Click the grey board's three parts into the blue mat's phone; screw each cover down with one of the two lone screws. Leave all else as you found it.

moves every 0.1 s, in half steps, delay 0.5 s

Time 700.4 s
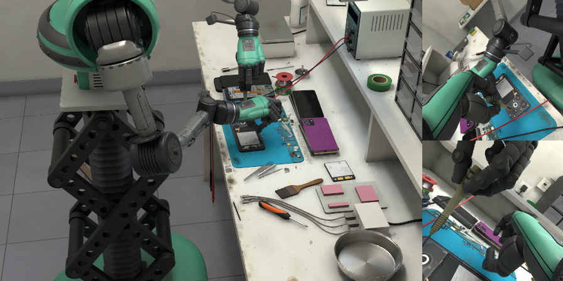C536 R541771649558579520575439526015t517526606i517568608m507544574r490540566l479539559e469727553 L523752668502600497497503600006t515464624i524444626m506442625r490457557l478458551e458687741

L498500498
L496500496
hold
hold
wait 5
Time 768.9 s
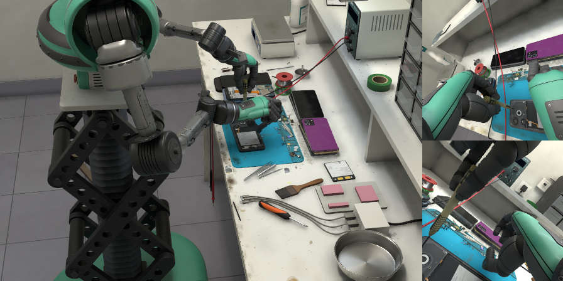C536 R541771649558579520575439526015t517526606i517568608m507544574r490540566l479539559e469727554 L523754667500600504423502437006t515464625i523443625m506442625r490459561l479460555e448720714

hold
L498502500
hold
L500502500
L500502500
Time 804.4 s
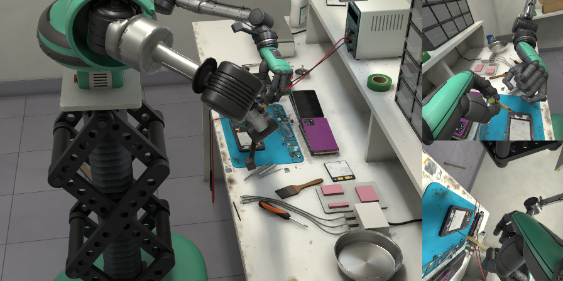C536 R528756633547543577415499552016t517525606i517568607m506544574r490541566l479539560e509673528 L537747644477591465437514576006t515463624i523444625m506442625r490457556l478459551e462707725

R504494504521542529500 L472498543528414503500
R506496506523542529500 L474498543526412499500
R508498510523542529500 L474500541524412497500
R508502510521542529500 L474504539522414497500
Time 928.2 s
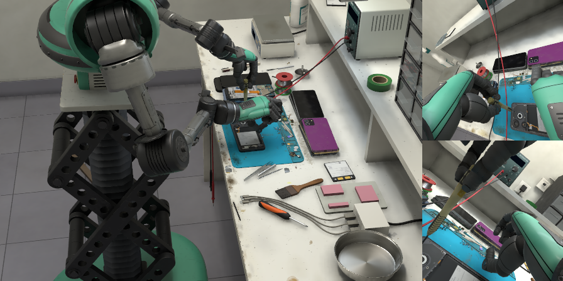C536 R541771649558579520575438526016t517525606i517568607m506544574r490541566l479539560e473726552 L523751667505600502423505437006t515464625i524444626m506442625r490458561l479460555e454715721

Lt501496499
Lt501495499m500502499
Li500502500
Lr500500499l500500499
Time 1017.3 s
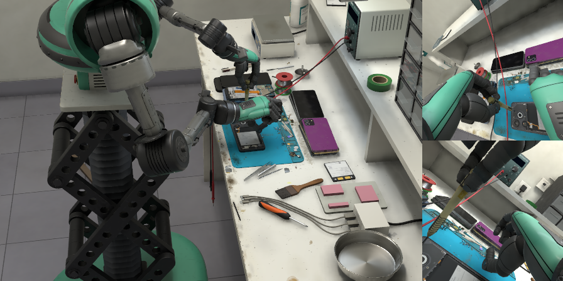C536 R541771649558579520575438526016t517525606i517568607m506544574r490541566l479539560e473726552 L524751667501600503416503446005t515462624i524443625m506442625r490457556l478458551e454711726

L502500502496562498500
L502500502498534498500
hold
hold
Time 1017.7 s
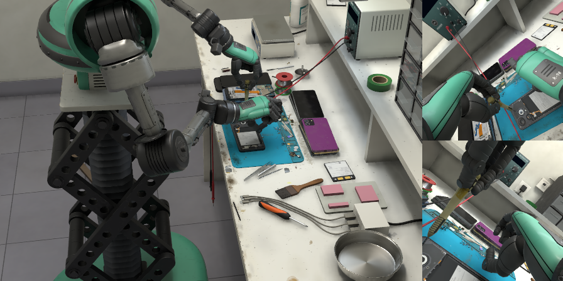C536 R541771649558579520574438526016t517525606i517568607m506544574r490541566l479539560e473726552 L523751668503600500401503510004t515462624i524443625m506442625r490457556l478458551e447693741

hold
L500496500
L500494500
L502492500
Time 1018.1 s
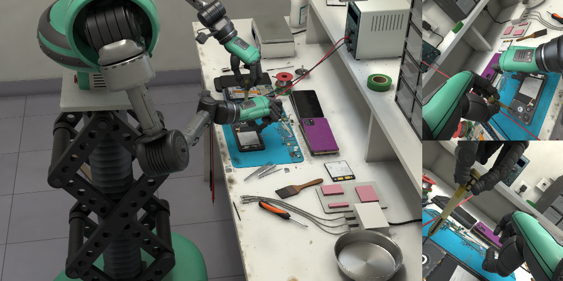C536 R541771649558579520575438526016t517525606i517568607m506544574r490541566l479539560e473726552 L523751668504600497411505546005t515462624i524443625m506442625r490457556l478458551e446686745

L500490500
hold
hold
hold
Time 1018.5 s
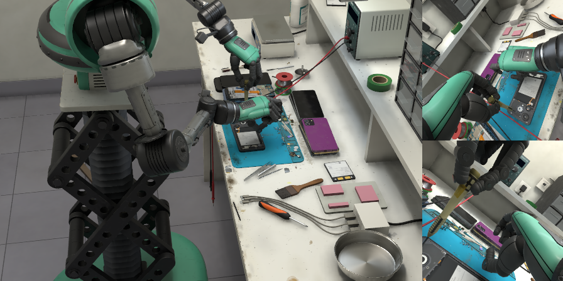C536 R541771649558579520575438526016t517525606i517568607m506544574r490541566l479539560e473726552 L523751668504600497411505546005t515462624i524443625m506442625r490457556l478458551e446686745

L498502502
L494504504
L494504502
L498502500
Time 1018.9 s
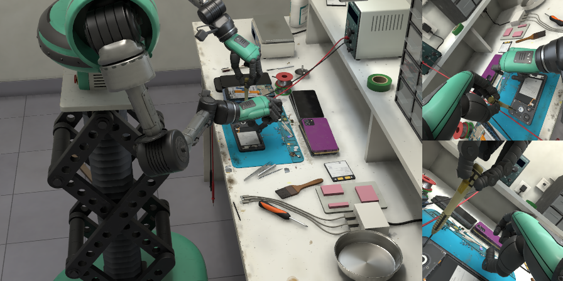C536 R541771649558579520575438526016t517525606i517568607m506544574r490541566l479539560e473726552 L523749668504600497411505546005t515462624i524443625m506442625r490457556l478458551e446686745

L500502500
Lt501490496
hold
hold
hold
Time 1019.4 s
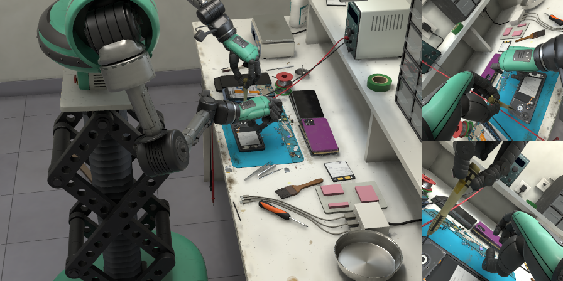C536 R541771649558579520575438526016t517525606i517568607m506544574r490541566l479539560e473726552 L522750668504600497411505546005t515462624i524443625m506442625r490457556l478458551e446685745

hold
hold
hold
hold
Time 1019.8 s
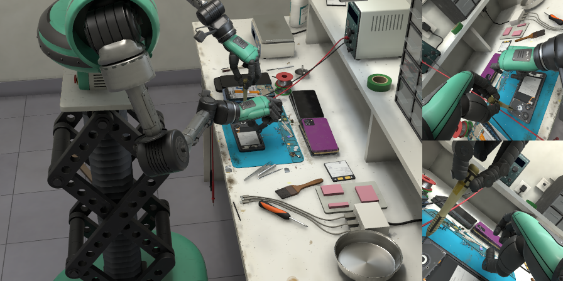C536 R541771649558579520575438526016t517525606i517568607m506544574r490541566l479539560e473726552 L522751668504600497411505546005t515462623i524443625m506442625r490457556l478458551e446685745

hold
hold
L502498498
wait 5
L500500498
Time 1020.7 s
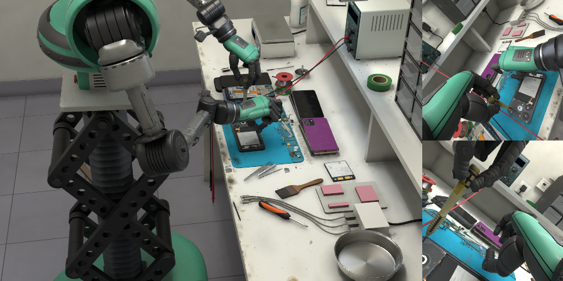C536 R541771649558579520575438526016t517525606i517568607m506544574r490541566l479539560e473726552 L523750668504600497411505546005t515462623i524443625m506442625r490457556l478458551e446685745

hold
L500500500
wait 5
L500500500
L500502500
L500504500
hold
hold
L500500500
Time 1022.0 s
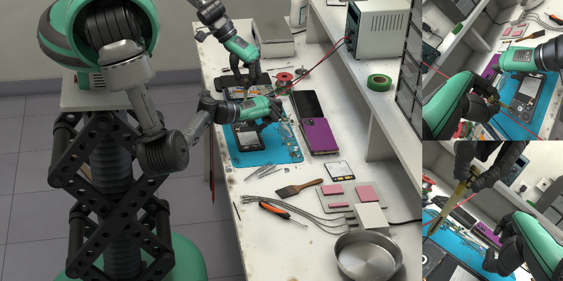C536 R541771649558579520575438526016t517525606i517568607m506544574r490541566l479539560e473726552 L523750668504600497411505546005t515462623i524443625m506442625r490457556l478458551e446686745

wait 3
L500500500
hold
hold
Lt501491497m500506497
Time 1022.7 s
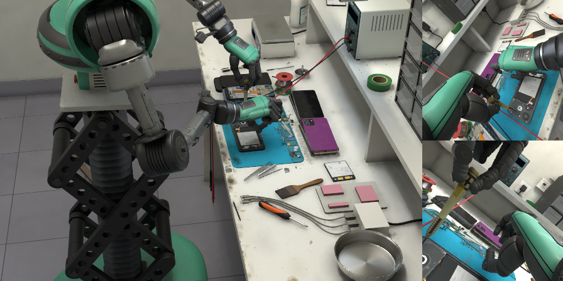C536 R541771649558579520575438526016t517525606i517568607m506544574r490541566l479539560e473726552 L523751668504600497411505546005t515462623i524443625m506442625r490457556l478458551e446686745

hold
hold
L500494500
L500490500
hold
L498498498
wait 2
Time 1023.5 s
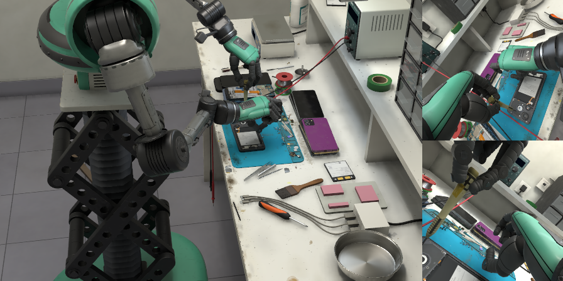C536 R541771649558579520575438526016t517525606i517568607m506544574r490541566l479539560e473726552 L523751668504600497411505546005t516462624i524443625m506442624r490457556l478458551e446686745

L500500500
hold
hold
hold
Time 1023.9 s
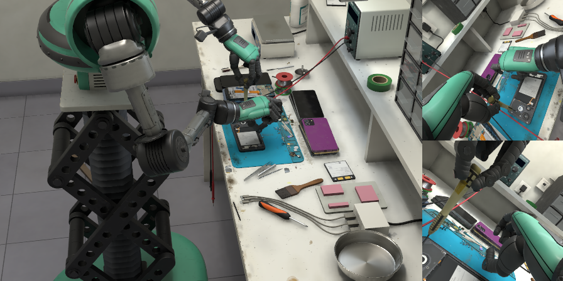C536 R541771649558579520575438526016t517525606i517568607m506544574r490541566l479539560e473726552 L523750668504600497411505546005t516462624i524443625m506442624r490457556l478458551e446686745

hold
hold
L500500500
L500502500
L500504500
L500504500
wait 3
L500500500
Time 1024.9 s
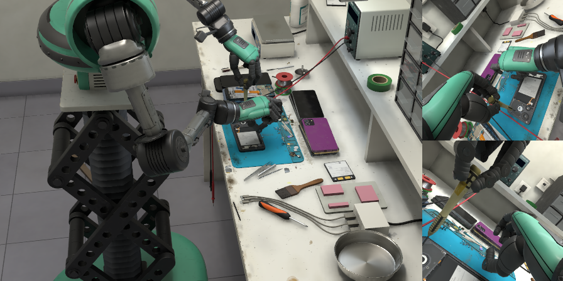C536 R541771649558579520575438526016t517525606i517568607m506544574r490541566l479539560e473726552 L523751668504600497411505546005t516462624i524443625m506442624r490457556l478458551e446686745

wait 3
L500500500
L500502500
L500504500500514500500
L500504500500534500500
L500506502502560502500
L502504504502582502500
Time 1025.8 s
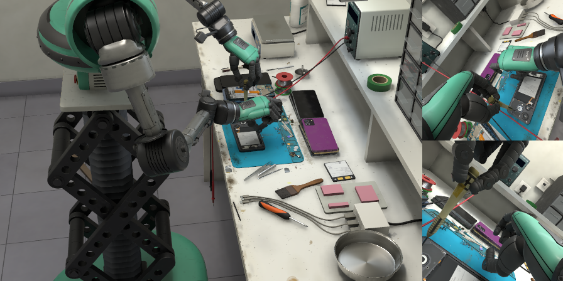C536 R541771649558579520575438526016t517525606i517568607m506544574r490541566l479539560e473726552 L523751668504600497411505546005t516462624i524443625m506442624r490457556l478458551e446686745

L506504506500594500500
L506504502500600500500
L504502498500592502500
L502502498498576502500
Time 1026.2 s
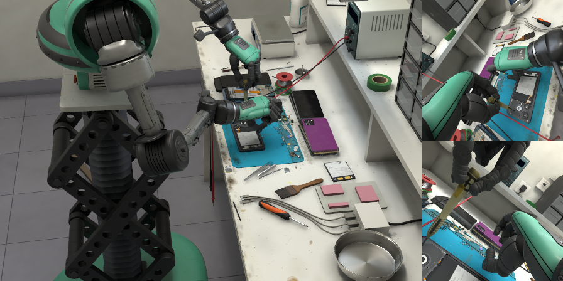C536 R541771649558579520574438526016t517525606i517568607m506544574r490541566l479539560e473726552 L523751668503600497425504566004t516462624i524443625m506442624r490457556l478458551e448683746

L502502498498550502500
L500502500500522500500t499490497i499505498m500505498
hold
hold
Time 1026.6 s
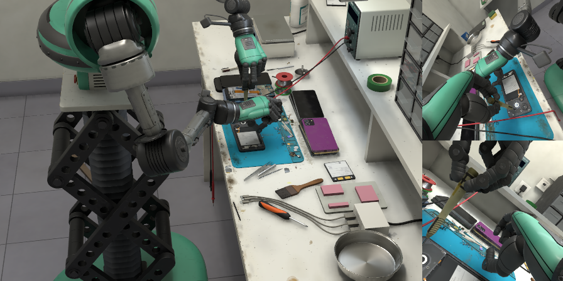C536 R541771649558579520575438526016t517525606i517568607m506544574r490541566l479539560e473726552 L524751668500600496484504599004t516462624i524443625m506442624r490457556l478458551e457685743

L500502500
L500498500
hold
L502496502
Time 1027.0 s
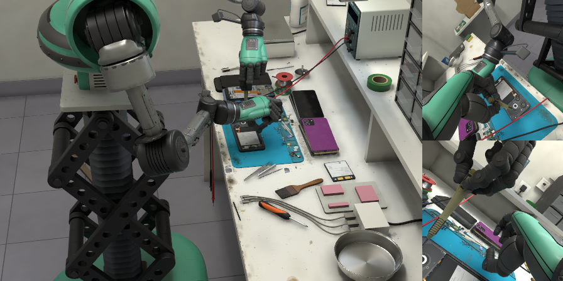C536 R541771649558579520575438526016t517525606i517568607m506544574r490541566l479539560e473726552 L524751668499600495506505600004t515462624i524443625m506442624r490457556l478458551e462688740

L500492500
L500492500
hold
hold
